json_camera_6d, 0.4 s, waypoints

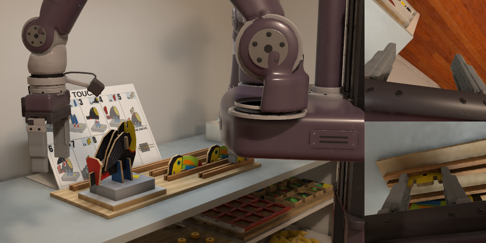R 186 118 1732, 0 98 19, -69 14 -71, 53. L -242 67 968, 0 98 19, -15 18 -97, 94. Base. Camera 1267, 0 -98 -19
{"right": {"position": [0.186, 0.118, 1.732], "rotation": [0.724, 0.127, -0.678, -0.690, 0.136, -0.711], "gripper": 0.053}, "left": {"position": [-0.242, 0.067, 0.968], "rotation": [0.989, 0.025, -0.146, -0.148, 0.184, -0.972], "gripper": 0.094}, "base": [0.000, 0.000, 0.000]}

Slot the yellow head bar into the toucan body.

{"right": {"position": [0.178, 0.086, 1.719], "rotation": [0.702, 0.130, -0.700, -0.712, 0.132, -0.690], "gripper": 0.043}, "left": {"position": [-0.241, 0.067, 0.968], "rotation": [0.989, 0.026, -0.146, -0.148, 0.185, -0.971], "gripper": 0.094}, "base": [0.000, 0.000, 0.000]}
